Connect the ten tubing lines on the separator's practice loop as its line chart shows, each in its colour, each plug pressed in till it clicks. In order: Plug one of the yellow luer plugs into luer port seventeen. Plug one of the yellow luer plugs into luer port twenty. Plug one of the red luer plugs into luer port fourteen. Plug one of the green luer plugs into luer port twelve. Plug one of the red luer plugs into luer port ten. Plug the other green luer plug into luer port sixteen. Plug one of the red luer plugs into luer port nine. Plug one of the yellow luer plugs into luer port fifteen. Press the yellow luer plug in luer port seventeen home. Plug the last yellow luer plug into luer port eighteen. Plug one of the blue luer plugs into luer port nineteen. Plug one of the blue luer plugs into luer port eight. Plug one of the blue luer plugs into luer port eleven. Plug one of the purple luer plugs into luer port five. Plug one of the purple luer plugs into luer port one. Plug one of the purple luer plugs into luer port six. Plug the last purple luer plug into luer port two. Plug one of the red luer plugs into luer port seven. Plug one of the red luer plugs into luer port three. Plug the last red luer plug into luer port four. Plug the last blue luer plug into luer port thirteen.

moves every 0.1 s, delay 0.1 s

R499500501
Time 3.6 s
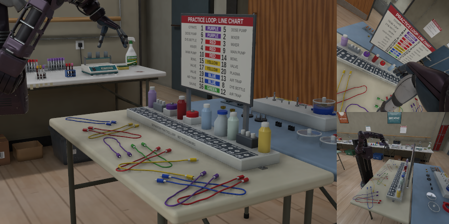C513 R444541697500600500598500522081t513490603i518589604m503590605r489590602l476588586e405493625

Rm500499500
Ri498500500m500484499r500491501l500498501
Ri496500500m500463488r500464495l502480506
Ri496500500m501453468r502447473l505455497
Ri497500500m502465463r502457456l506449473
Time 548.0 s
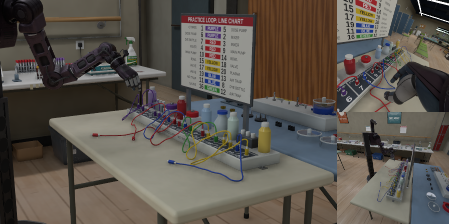C513 R465588722525595520566499425013t512521605i512558605m505536562r492534555l482533550e376576736

R490498486482483515500e511482527
R491503485480482515500e509486519
R493509485478480515500e505489514
R495515486476480514500e500492511
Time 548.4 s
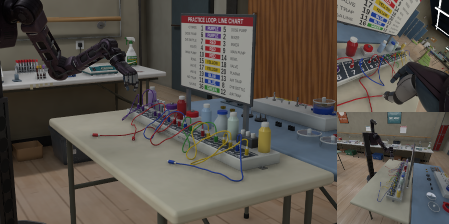C513 R460587716503600501582498442013t512521605i512558605m505536562r492534555l482533550e380569748

R499524487475480512500e494502500
R502532488475480510500e488519476
R505540488476481507500e485529458
R506547488476481506500e485528454
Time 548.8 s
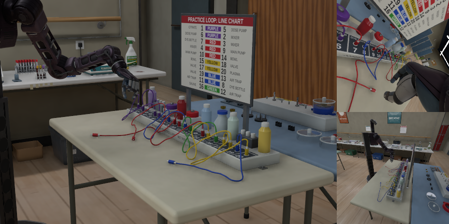C513 R459596709491594467595498467013t512521605i512558605m505536562r492534555l482533550e378570747

R507552489477482504500e488523452
R506552490479483502500e492517457
R504546491485487501500e496511468
R502536493491492500500
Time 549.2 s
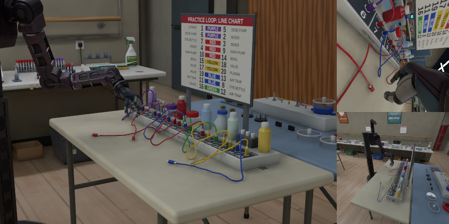C513 R462615704496578437600498492013t512521605i512558605m505536562r492534555l482533550e374579729

R501522496496496499500
R500512498
R499504500
R499501500
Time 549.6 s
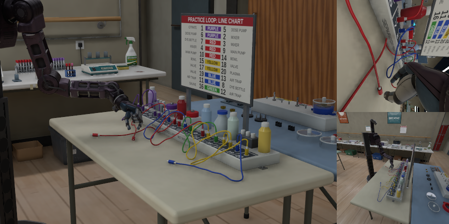C513 R463625701501572430600498500013t512521605i512558605m505536562r492534555l482533550e374581724

hold
hold
hold
R500501496
R500503491
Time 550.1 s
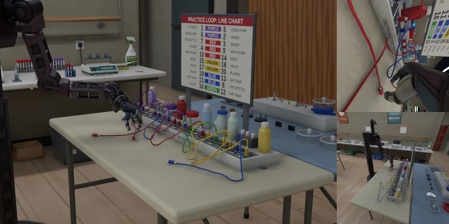C513 R463626701502572431600498500013t512521605i512558605m505536562r492534555l482533550e374581724

R500507485
R500511483
R500515487
R500517494
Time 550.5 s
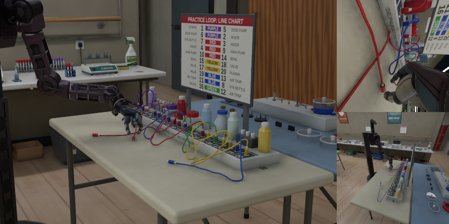C513 R464629696502572431600498500013t512521605i512558605m505536562r492534555l482533550e374581720

R499514499
R499508500
R499503500
Rt501500500
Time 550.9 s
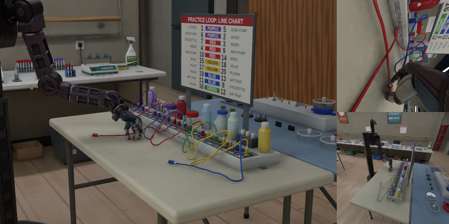C513 R464634695502572431600498500013t511521604i512558605m505536562r492534555l482533550e376581719

hold
Rt502500500
hold
Rt502505500i500495500
hold
Ri501495500
Rt502505500i501494500
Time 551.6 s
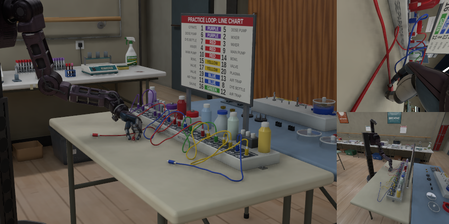C513 R464634695502572431600498500009t511524604i512555606m505536562r492534555l482533550e376581719

Ri501494500
Rt501505500i501493500
Rt501505500i501492499
Rt501505500i501492499
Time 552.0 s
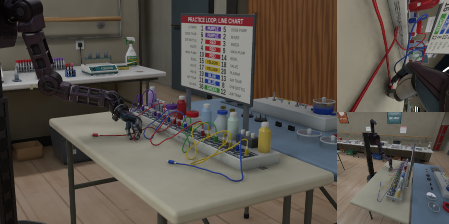C513 R464634695502572431600497500003t512528605i513551606m505536562r492534555l482533550e376581719

Rt501505498i501492497
Rt502512495i503485494m500500498r500500498l500501498
Rt503519492i504479490m500500497l501500498
Rt503519492i504479491r500500497l501500498
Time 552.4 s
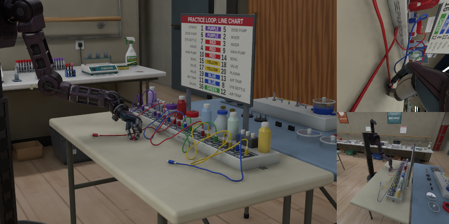C513 R464634695502572431600497500001t512529604i513549606m505536561r492534554l482533549e376581719

Rm500500497l501500498
Rr500500498
Rm500500497r500500498l500500498
Rt502518493r500500498l500500498
hold
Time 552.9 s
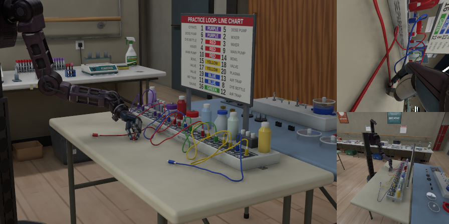C513 R464634695502572431600497500000t512530604i513549606m506536557r492534551l482533546e376581719

R499500500m500500497r500500498l500501498
R499496501
R500488501500501500500
R502470501502502499500t502516494i503482493m500501499r500501498l500501499
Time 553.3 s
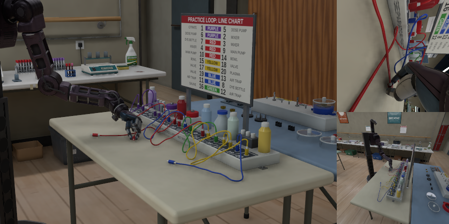C513 R464633695502572431600498500000t512530604i513548606m506537554r492534549l482534544e376581719

R505454501505503497500t501510497i502488496m500501499
R508445501510505494500t501509497i501489496
R511442501515508492500t502511496i500487495r500501499
R513445500519511490500t503514495i502485494
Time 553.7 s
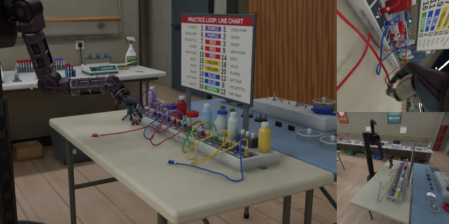C513 R467615695502579438600492494001t512529604i514548606m506538553r492535547l482535543e375581722

R514451500521513489500t503516494i502484493r499501500
R514461500522513488500t503514495i502486494r499501500
R513472500521512489500t502509497i501491497
R509484500514508492500
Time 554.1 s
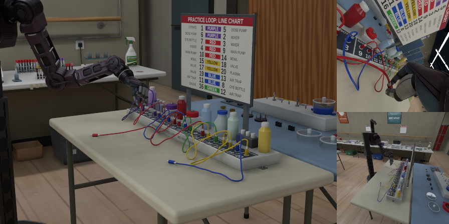C513 R473598696507593463595482474001t513529604i514548606m506538553r491536547l482535543e382578727

R504493500508505496500
hold
hold
hold
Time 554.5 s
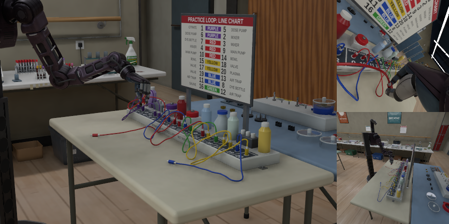C513 R475595697510596473592481466002t513529604i513548606m506538553r491536547l482535543e385576729

hold
hold
hold
hold
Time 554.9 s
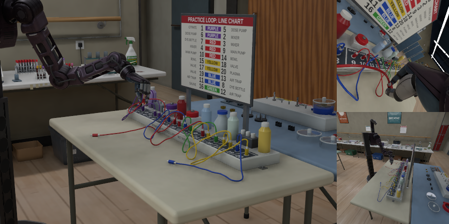C513 R474595696510596472592481466002t513529604i513549606m506538553r491536547l482535543e385576729

hold
B500500505
B500500516
B500500532
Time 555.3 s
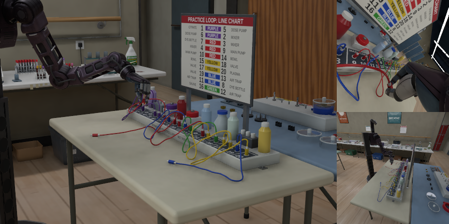C513 R475595698510596472592481467002t513529604i513549606m506538553r491536547l482535543e385576730

B500500547
B500500560
B501500569
B501500574
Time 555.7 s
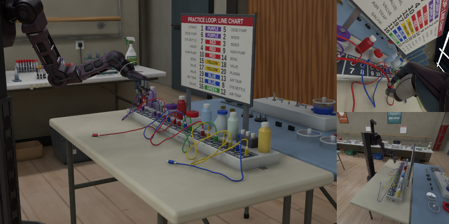C513 R473595720514596474596481481002t513529604i513549606m506538553r491536547l482535543e381576738

B500500573
B500501569
B500501561
B500500549
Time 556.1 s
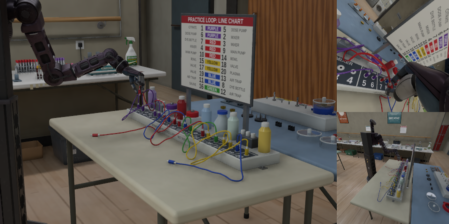C513 R466595752519596477598481501002t513529604i513549606m506538553r491536547l482535543e372576750

R500499500 B500500534
B500500517
hold
hold
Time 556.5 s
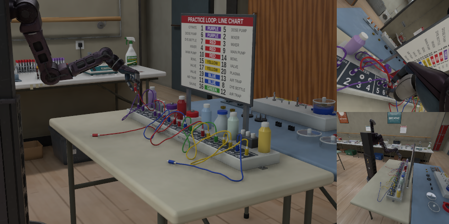C513 R461595765521596479598481509002t513529604i513549606m506538553r491536547l482535543e366576756

hold
hold
hold
R502499502501501500500
R505500503504502500500
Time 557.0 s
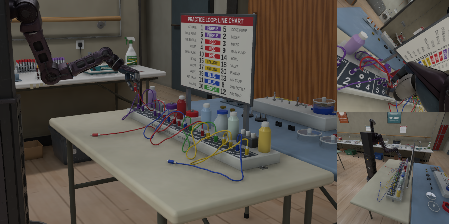C513 R461595764521596479598481509002t513529604i513549606m506538553r491536547l482535543e366576756

R509500505513506499500
R511500505522511498500
R512500505528514498500
R512501505530515499500
